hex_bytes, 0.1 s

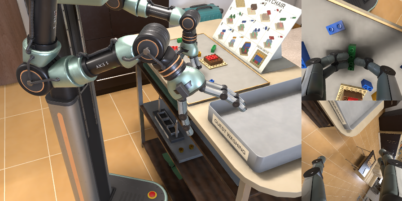R 137 469 570, 61 77 -17, 77 -63 -11, 126, tips 0 -75 146, 12 74 147, -12 74 147. L 141 686 1152, 0 100 0, -61 0 79, 11, tips 0 14 129, 12 -14 130, -12 -14 131. Base. Camera 712, -2 59 81, 100 3 0

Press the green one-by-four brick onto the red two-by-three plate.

800800800800800800000800800800800800800800800800800800800800800800F4380080F801800800800800800800800800800
